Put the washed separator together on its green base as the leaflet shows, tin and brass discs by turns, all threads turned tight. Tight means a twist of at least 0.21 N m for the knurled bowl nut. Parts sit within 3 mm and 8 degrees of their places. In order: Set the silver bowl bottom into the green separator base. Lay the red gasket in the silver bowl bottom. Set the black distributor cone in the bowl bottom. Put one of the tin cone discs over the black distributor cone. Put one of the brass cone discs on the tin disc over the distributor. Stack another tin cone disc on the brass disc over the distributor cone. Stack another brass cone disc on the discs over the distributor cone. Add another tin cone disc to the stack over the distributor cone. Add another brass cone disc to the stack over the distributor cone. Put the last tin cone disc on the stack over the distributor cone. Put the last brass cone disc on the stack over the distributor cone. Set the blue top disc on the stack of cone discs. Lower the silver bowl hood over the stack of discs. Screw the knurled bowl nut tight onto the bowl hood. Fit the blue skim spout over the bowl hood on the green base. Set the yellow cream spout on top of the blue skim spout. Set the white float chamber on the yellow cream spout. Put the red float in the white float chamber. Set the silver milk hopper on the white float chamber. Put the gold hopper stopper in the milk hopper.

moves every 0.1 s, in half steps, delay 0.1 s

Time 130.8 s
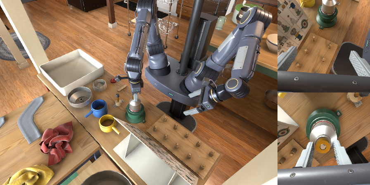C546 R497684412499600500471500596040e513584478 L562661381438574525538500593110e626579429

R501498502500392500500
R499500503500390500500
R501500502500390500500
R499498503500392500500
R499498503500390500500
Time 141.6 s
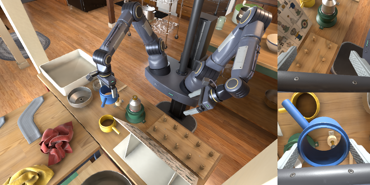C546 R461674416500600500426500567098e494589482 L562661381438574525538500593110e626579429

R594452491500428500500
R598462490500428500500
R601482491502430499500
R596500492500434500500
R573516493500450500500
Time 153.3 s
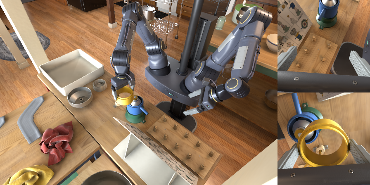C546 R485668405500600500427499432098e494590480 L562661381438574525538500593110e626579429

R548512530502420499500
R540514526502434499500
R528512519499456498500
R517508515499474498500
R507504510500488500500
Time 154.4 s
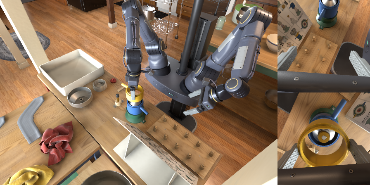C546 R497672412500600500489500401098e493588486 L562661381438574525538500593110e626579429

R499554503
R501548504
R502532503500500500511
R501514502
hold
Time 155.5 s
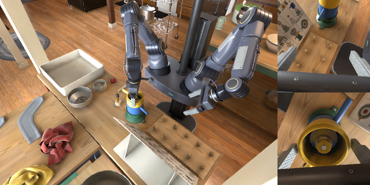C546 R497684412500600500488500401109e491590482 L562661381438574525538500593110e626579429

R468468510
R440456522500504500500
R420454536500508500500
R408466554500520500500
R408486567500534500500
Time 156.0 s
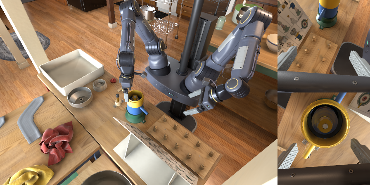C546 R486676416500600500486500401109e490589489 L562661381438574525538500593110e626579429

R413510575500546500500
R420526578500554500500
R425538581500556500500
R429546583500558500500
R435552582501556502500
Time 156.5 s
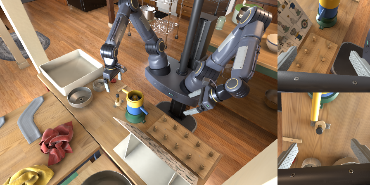C546 R464679434501600500448500415109e488587501 L562661381438574525538500593110e626579429

R438556582501558502500
R441556580500556500500
R441558583500558500500
R439558581500556500500
R438560579501556502500
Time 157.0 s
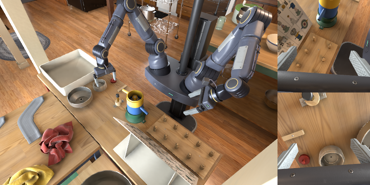C546 R447694455500600500412500452109e484589506 L562661381438574525538500593110e626579429

R437558578501554502500e472522495
R438552575500548500500
R447538561500534500500
R462524543500522500500
R480510521499510503500
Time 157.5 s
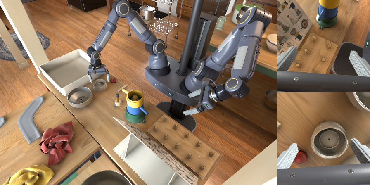C546 R431708474501600500400501494109e477594507 L562661382438574525538500593110e626579429

R496502508
hold
hold
hold
hold
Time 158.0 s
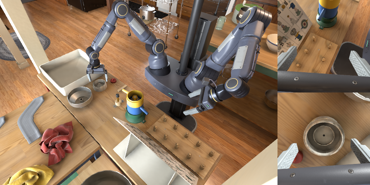C546 R429709477499600500400499498109e475595507 L562661382438574525538500593110e626579429

hold
R502498499
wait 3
R501508502
R500516500
R500522500
R500524500
R501530502
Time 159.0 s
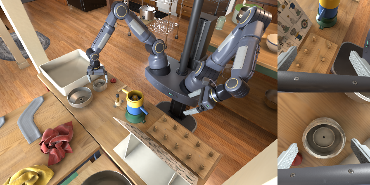C546 R428712476500600500400500498109e474597506 L562661382438574525538500593110e626579429

R501534502
R501530502
R501522502
hold
hold
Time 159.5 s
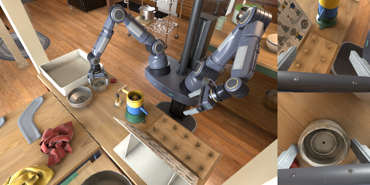C546 R428720476500600500400500498109e470601504 L562661382438574525538500593110e626579429

hold
R501498502500500500487
hold
hold
hold
hold
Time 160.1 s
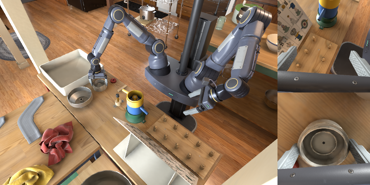C546 R428720476500600500400500498099e470601504 L562661382438574525538500593110e626579429

hold
R503488501500500500496
R503470498
R511444492
R523418481
R538404467
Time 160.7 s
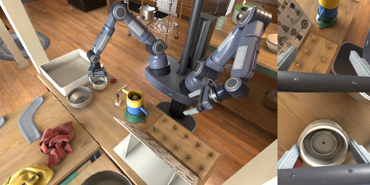C546 R430713475500600500400500498099e473598505 L562661382438574525538500593110e626579429

R549406454
R558414447
R564422441
R567428439
R569434438
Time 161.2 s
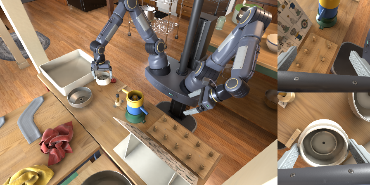C546 R443690462499600500400499498099e487587508 L562661382438574525538500593110e626579429

R572436435
R573442433
R576448430
R579452428
R579458428
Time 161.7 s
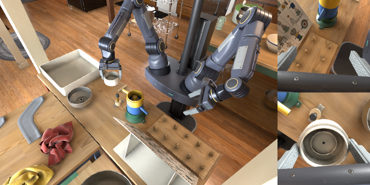C546 R462675445499600500400499499099e495583508 L562661381438574525538500593110e626579429

R578464426
R581472424
R583480423499500498500
R582492426
R584504425
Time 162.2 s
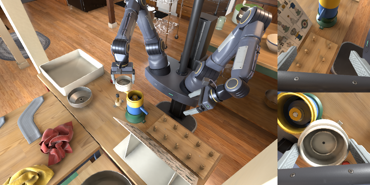C546 R483668425500600500400500499099e498582499 L562661381438574525538500593110e626579429

R572512435
R551516455
R531514474
hold
hold
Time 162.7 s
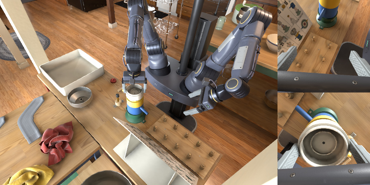C546 R497671412500600500400500499099e501585485 L562661381438574525538500593110e626579429

hold
hold
hold
R498498504
hold
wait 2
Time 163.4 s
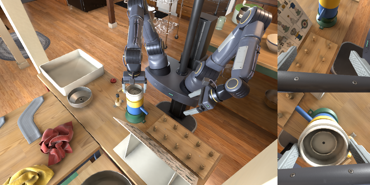C546 R497671412500600500400500498099e501585485 L562661381438574525538500593110e626579429

R501504502
R501508502
R499512503
R499510503
R499510503
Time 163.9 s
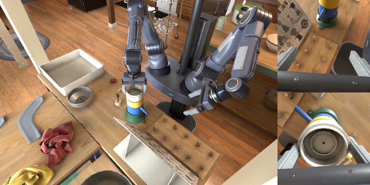C546 R497673412500600500400500498099e501585485 L562661381438574525538500593110e626579429

R501508502500500500511
hold
hold
hold
hold
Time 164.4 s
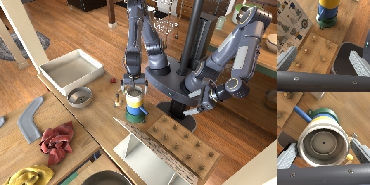C546 R497675412500600500400500498110e501585484 L562661381438574525538500593110e626579429

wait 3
R499484513
R497466524500500500460
R490450548500500500460
R479450571500500500460
R466470587
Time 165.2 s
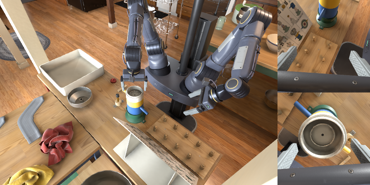C546 R496669417500600500400500498110e501583490 L562661381438574525538500593110e626579429

R456498598500500500460
R452524596500500500460
R452538592500500500460
R451548587503500501467
R452554585
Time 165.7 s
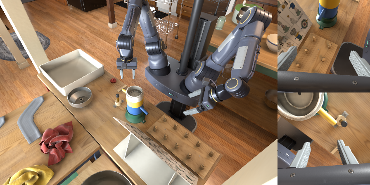C546 R485670440500600499400500498048e501580510 L562661381438574525538500593110e626579429

R454558578500500500500
R454562578
R454564578
R455564575
R455564575
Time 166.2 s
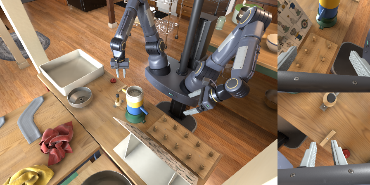C546 R472685460501600499400501498030e500580517 L562661381438574525538500593110e626579429

R456564574
R455564575
R455564575
R453562576
R456558577
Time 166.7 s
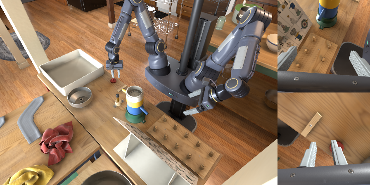C546 R460703479501600500400501498030e494583516 L562661381438574525538500593110e626579429

R466542560
R476528543
R490512521
R498504508
R501498502
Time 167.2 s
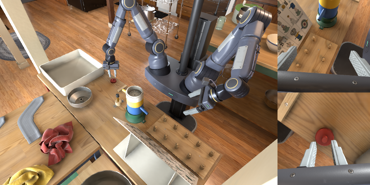C546 R452713493501600500400501498030e486587516 L562661382438574525538500593110e626579429

hold
R500500500
R500508500
R498516501
R498526501
R500530500
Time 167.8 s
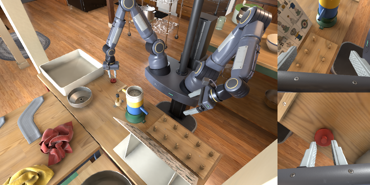C546 R452715493500600500400500498030e485588515 L562661382438574525538500593110e626579429

R500528500
R501522502
hold
hold
hold
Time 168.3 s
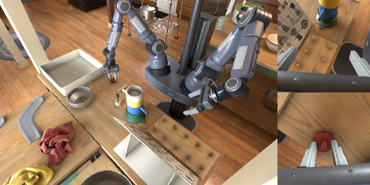C546 R452721493500600500400500498030e480592512 L562661381438574525538500593110e626579429

R503500501501500502481
hold
hold
R501498502
hold
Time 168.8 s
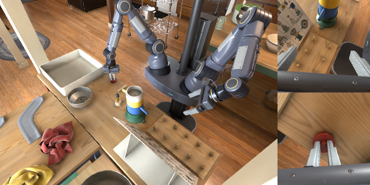C546 R452721493500600500400500498013e480592512 L562661381438574525538500593110e626579429

hold
R501488502500500500497
R502468499
R508442487
R518418473
R528406456
R535404442
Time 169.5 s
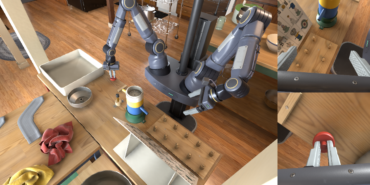C546 R453711490500600500400500498013e488586516 L562661382438574525538500593110e626579429

R538414432
R540420428
R542424424499500498500
R545426420
R548432418
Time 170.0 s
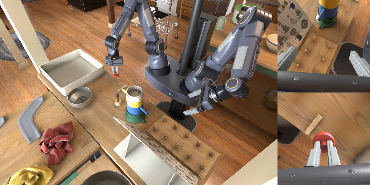C546 R463688473499600500400499498013e501581521 L562661381438574525538500593110e626579429

R549434417
R548438415
R547440414
R550446414
R552448410
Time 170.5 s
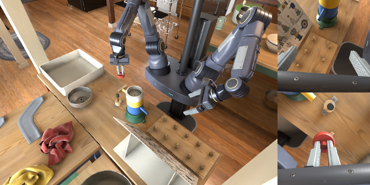C546 R475671451500600500400500499013e502580517 L562661381438574525538500593110e626579429

R552452410
R554454406
R554466406
R555476404
R546502419
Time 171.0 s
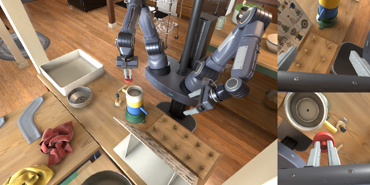C546 R489659426500600500400500498013e500581501 L562661381438574525538500593110e626579429

R535532442e508512438
R520550466
R508554487
R502542499
hold
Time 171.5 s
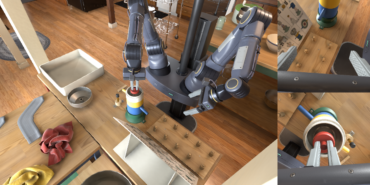C546 R497667412500600500400500498013e501584486 L562661381438574525538500593110e626579429

R499502503
hold
hold
R499504503
R499508503
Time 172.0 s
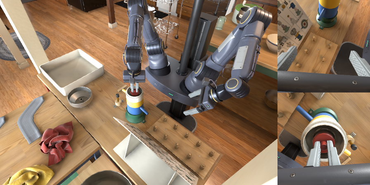C546 R497670412500600500400500499013e501584486 L562661381438574525538500593110e626579429

R499512503
R499510503
R501510504
R502508503500500500513
R501504502
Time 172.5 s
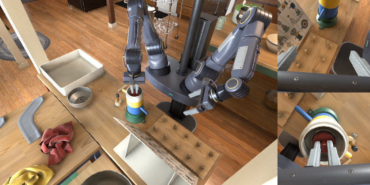C546 R497673412500600500400500498013e501585485 L562661381438574525538500593110e626579429

hold
hold
hold
hold
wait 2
R498480504
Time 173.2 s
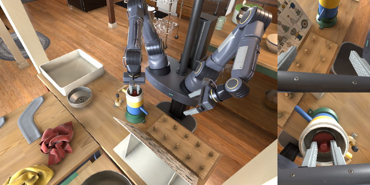C546 R497673412500600500400500499026e501585485 L562661381438574525538500593110e626579429

R492460506
R471446511
R447448518500500500516
R418468525
R401496530
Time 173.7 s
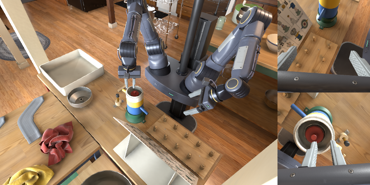C546 R489663414500600500400500498026e500584489 L562661381438574525538500593110e626579429

R395520534
R398532532
R400538531
R404544530
R404548530
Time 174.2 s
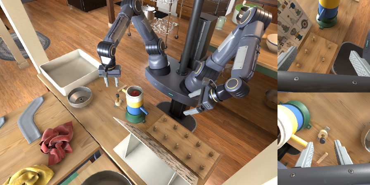C546 R462669422500600500400500498042e492587491 L562661381438574525538500593110e626579429

R403550528
R406550529
R407552528
R408552529
R407552528
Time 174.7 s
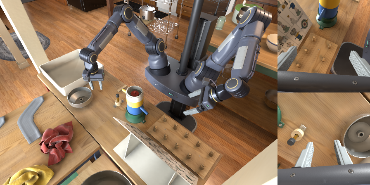C546 R437683429501600500400501498042e481595488 L562661381438574525538500593110e626579429

R406552529
R407552528
R406550529
R409546527
R427536524
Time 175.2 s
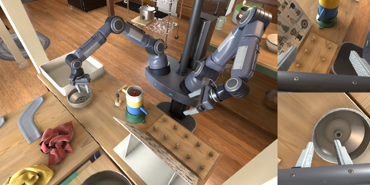C546 R413697436501600500400501498042e468609485 L562661381438574525538500593110e626579429

R451524517
R476508507
hold
hold
hold
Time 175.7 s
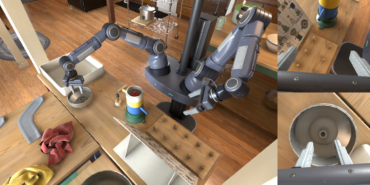C546 R403701439500600500400500498042e462618484 L562661382438574525538500593110e626579429

hold
hold
R503498501
hold
R503498501
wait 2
R502506503
R502514503
R502522503
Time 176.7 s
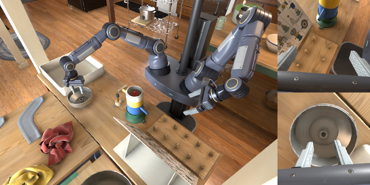C546 R404702439500600500400500498042e462618484 L562661381438574525538500593110e626579429

R502530503498500501500
R501548502
R501562502
R503566501
R503554501
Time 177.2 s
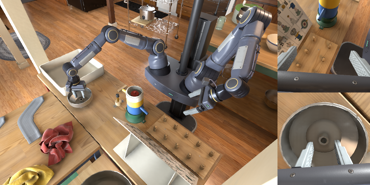C546 R404714439500600500400500498042e460622483 L562661381438574525538500593110e626579429

R501538502
R501522502
R501510502
hold
hold
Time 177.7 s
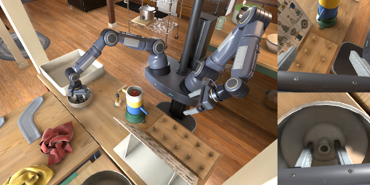C546 R404722439500600500400500498042e458626482 L562661382438574525538500593110e626579429

R501496502500500500476
hold
hold
hold
hold
hold
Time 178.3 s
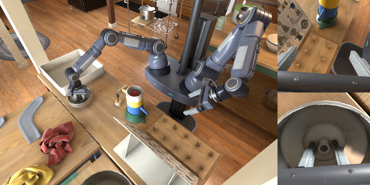C546 R404721439500600500400500498026e458626482 L562661381438574525538500593110e626579429

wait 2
R501496502500500500492
R503480501
R504458499
R518426495
R533406492
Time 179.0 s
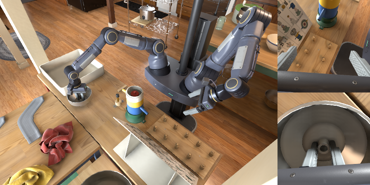C546 R404716439500600500400500499023e459624483 L562661381438574525538500593110e626579429

R549396486
R559402486
R568410482
R574414480
R580420478
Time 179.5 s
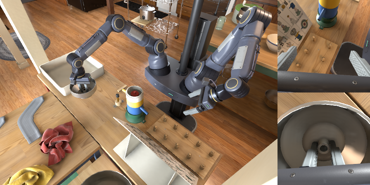C546 R418692434500600500400500499023e469607486 L562661382438574525538500593110e626579429

R580426478
R586430477
R591432476
R594436474
R592442475
